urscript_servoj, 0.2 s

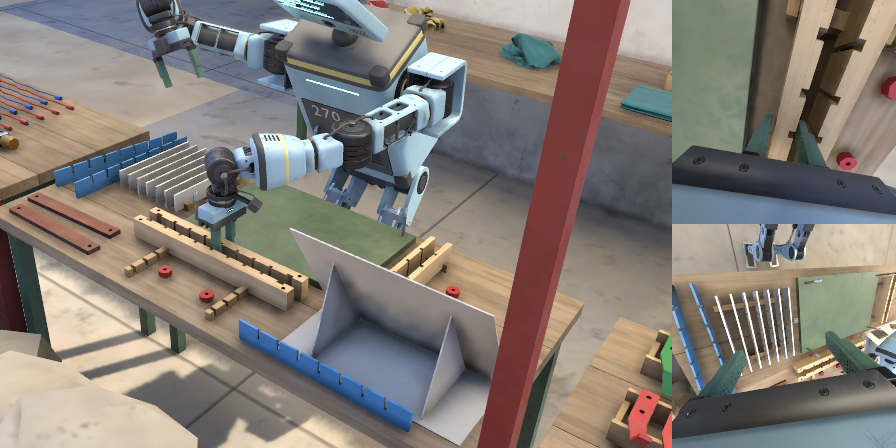R joints 122 81 -62 115 -54 101 -141, 370 -347 269, 0 44 -90, -10 90 43, 110. L joints 113 -2 -89 39 86 -86 -50, 649 35 23, 0 0 -100, 100 -3 0, 33. Torso joints 391. Base. Camera 1728 1021 960, -73 -46 -51, -56 83 5
servoj([2.1378, 1.4190, -1.0838, 2.0054, -0.9428, 1.7677, -2.4585]) # right
rq_move(0) # right
servoj([1.9711, -0.0286, -1.5618, 0.6862, 1.5011, -1.5097, -0.8807]) # left
rq_move(179) # left
set_torso([0.391])
set_base([0.000, 0.000, 0.0000])

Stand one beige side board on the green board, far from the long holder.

servoj([1.9707, -0.0289, -1.5616, 0.6852, 1.5010, -1.5098, -0.8814]) # left
rq_move(255) # left
